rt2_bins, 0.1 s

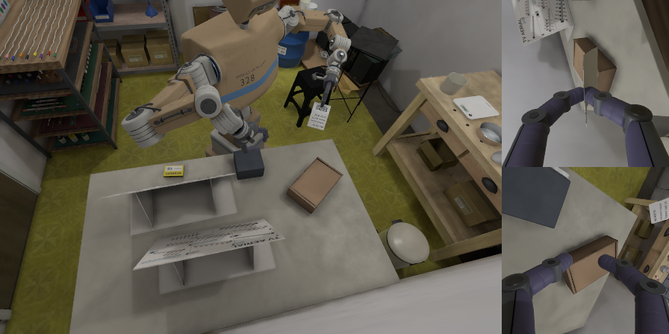R 335 -262 251, 20 52 -83, 19 81 55, 27, tips 0 -22 146, 0 22 146. L 379 140 190, 33 -85 -41, -11 39 -91, 0, tips 0 5 145, 0 -6 146. Base. Camera 631 -719 973, -30 42 -85, 76 65 6

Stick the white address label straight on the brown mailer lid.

0 128 128 128 128 128 128 199 128 128 128 128 128 128 128 128 128 128 128 128 254 128 128 128 128 128 128 143 137 122
